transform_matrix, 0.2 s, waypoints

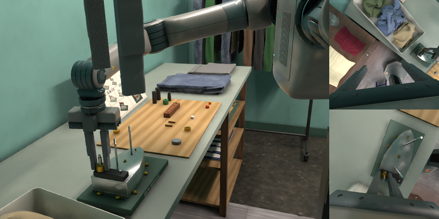R 615 95 107, 0 -1 -100, -100 5 0, 26. L 444 480 470, 0 0 -100, 50 -86 0, 128. Base. Camera 338 871 565, 11 -93 -35, -99 -10 -4
right matrix: -0.050 -0.999 0.000 0.615 -0.999 0.050 -0.007 0.095 0.007 0.000 -1.000 0.107; gripper: 0.026
left matrix: 0.865 0.503 0.000 0.444 0.503 -0.865 -0.002 0.480 -0.002 0.002 -1.000 0.470; gripper: 0.128
base: 0.000 0.000 0.000

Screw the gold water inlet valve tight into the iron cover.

right matrix: 0.142 -0.990 0.000 0.615 -0.990 -0.142 -0.008 0.095 0.008 0.001 -1.000 0.107; gripper: 0.041
